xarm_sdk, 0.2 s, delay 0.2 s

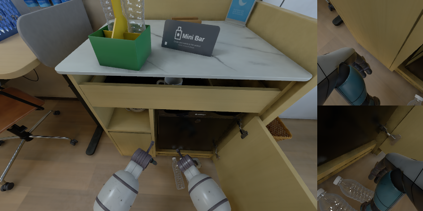R 543 -206 135, -6 17 -98, 35 -92 -18, 66, tips 21 15 154, 29 102 155, 6 101 155. L 543 77 234, 0 -50 -87, -35 -81 47, 66, tips 21 -15 153, 30 -101 154, 6 -102 155. Base. Head 3 49. Camera 294 4 1100, 66 3 -75, 5 -100 0
right.set_servo_cartesian([543.2, -205.5, 134.6, -169.5, 0.0, 20.5])
right.set_gripper_position(473)
right.move_thumb(21.1, 14.9, 153.7)
right.move_index(29.4, 101.6, 154.8)
right.move_middle(6.0, 101.3, 154.6)
left.set_servo_cartesian([543.3, 77.2, 234.3, 151.5, -10.1, -17.7])
left.set_gripper_position(472)
left.move_thumb(21.4, -14.8, 153.1)
left.move_index(29.7, -100.9, 154.4)
left.move_middle(6.1, -101.7, 154.9)
base.move(0.0, 0.0, 0.0)
head.move(3.0, 48.6)

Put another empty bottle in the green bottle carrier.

right.set_servo_cartesian([544.8, -205.5, 120.8, -169.5, 0.1, 20.6])
right.set_gripper_position(495)
right.move_thumb(21.1, 11.9, 153.7)
right.move_index(29.4, 104.6, 154.8)
right.move_middle(6.0, 104.3, 154.6)
left.set_servo_cartesian([543.2, 77.1, 233.9, 151.4, -10.1, -17.7])
left.set_gripper_position(473)
left.move_thumb(21.4, -14.9, 153.1)
